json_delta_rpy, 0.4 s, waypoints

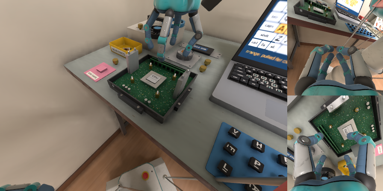R 370 -180 940, 0 0 -100, 73 68 0, 76, tips 0 -45 123, 45 0 123, 0 45 123, -45 0 123. L 169 99 872, 19 -95 -26, -33 -31 89, 13, tips 0 14 123, 13 0 124, 0 -13 124, -13 0 123. Base. Head -21 50. Camera 148 -28 1065, 60 -23 -77, -36 -93 0

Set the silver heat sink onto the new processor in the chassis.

{"right": {"position": {"x": 50.7, "y": -98.4, "z": -23.4}, "rotation": {"roll": -0.2, "pitch": -0.5, "yaw": 26.9}, "grip": 0.61, "thumb": {"thumb_x": 0.0, "thumb_y": -0.9, "thumb_z": -0.5}, "index": {"index_x": 0.0, "index_y": 0.0, "index_z": -0.1}, "middle": {"middle_x": 0.0, "middle_y": 0.0, "middle_z": -0.1}, "ring": {"ring_x": 0.0, "ring_y": 0.0, "ring_z": -0.1}}, "left": {"position": {"x": 0.1, "y": 0.2, "z": -0.1}, "grip": 0.10, "thumb": {"thumb_x": 0.0, "thumb_y": 0.1, "thumb_z": 0.0}, "index": {"index_x": 0.1, "index_y": 0.0, "index_z": 0.0}, "middle": {"middle_x": 0.0, "middle_y": -0.1, "middle_z": 0.0}, "ring": {"ring_x": -0.1, "ring_y": 0.0, "ring_z": 0.0}}}
